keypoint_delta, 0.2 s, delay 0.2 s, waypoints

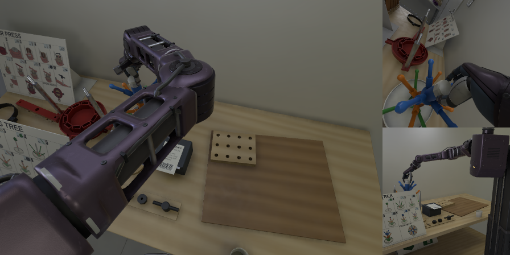R -215 479 526, 2 100 -1, -69 2 72, 18, tips 13 19 105, 14 63 105, 6 37 58, -8 34 51, -17 33 47. Base. Camera 747, -4 83 56, 100 5 0

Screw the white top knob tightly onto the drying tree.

R500500502473500500525499493t502517496i501484497m500500496r500500499l500500499 B501500500
